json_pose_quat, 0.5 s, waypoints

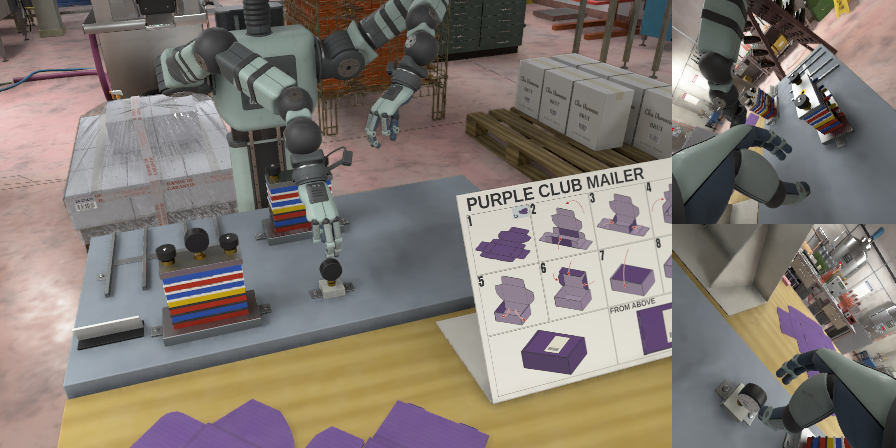R 670 -2 106, 0 0 -100, 100 -1 0, 40, tips 12 13 104, 20 65 105, 6 66 105, -9 34 55. L 442 192 201, 0 0 -100, -42 91 0, 40, tips 13 -13 105, 20 -65 105, 6 -66 105, -8 -34 55. Base. Camera 1526 -210 648, -84 22 -49, 28 96 -4
{"right": {"position": [0.670, -0.002, 0.106], "rotation": [0.000, -0.709, -0.705, 0.000], "gripper": 0.040, "thumb": [0.012, 0.013, 0.104], "index": [0.020, 0.065, 0.105], "middle": [0.006, 0.066, 0.105], "ring": [-0.009, 0.034, 0.055]}, "left": {"position": [0.442, 0.192, 0.201], "rotation": [0.002, -0.214, 0.977, 0.000], "gripper": 0.040, "thumb": [0.013, -0.013, 0.105], "index": [0.020, -0.065, 0.105], "middle": [0.006, -0.066, 0.105], "ring": [-0.008, -0.034, 0.055]}, "base": [0.000, 0.000, 0.000]}

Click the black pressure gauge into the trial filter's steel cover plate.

{"right": {"position": [0.671, -0.003, 0.075], "rotation": [0.000, -0.708, -0.706, 0.000], "gripper": 0.020, "thumb": [0.014, 0.024, 0.103], "index": [0.020, 0.059, 0.105], "middle": [0.005, 0.060, 0.104]}, "left": {"position": [0.441, 0.192, 0.201], "thumb": [0.014, -0.013, 0.104], "index": [0.020, -0.066, 0.105]}}
